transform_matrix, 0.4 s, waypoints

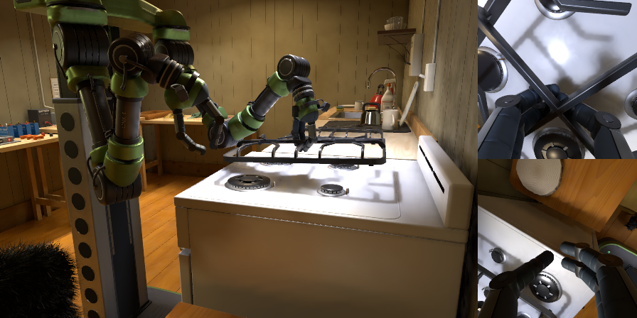R 501 -317 1073, 31 9 -95, -81 -49 -32, 8, tips 0 -13 145, 12 12 146, -12 12 146. L 628 65 1003, -5 18 -98, 70 -70 -17, 0, tips 0 5 142, 12 -6 143, -12 -4 144. Base. Camera 843 -952 1205, -38 90 -22, 92 38 -3
right matrix: 0.494 -0.811 0.312 0.501 -0.866 -0.492 0.093 -0.317 0.079 -0.316 -0.945 1.073; gripper: 0.008; thumb: 0.000 -0.013 0.145; index: 0.012 0.012 0.146; middle: -0.012 0.012 0.146
left matrix: 0.714 0.698 -0.052 0.628 0.695 -0.696 0.181 0.065 0.090 -0.165 -0.982 1.003; gripper: 0.000; thumb: 0.000 0.005 0.142; index: 0.012 -0.006 0.143; middle: -0.012 -0.004 0.144
base: 0.000 0.000 0.000

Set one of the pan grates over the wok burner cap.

right matrix: 0.495 -0.811 0.313 0.499 -0.866 -0.492 0.092 -0.318 0.079 -0.317 -0.945 1.074; thumb: 0.000 -0.014 0.145; index: 0.012 0.013 0.147; middle: -0.012 0.011 0.146
left matrix: 0.714 0.699 -0.047 0.612 0.695 -0.698 0.173 -0.067 0.088 -0.156 -0.984 1.000; thumb: 0.000 -0.017 0.128; index: 0.012 0.010 0.135; middle: -0.012 0.015 0.134
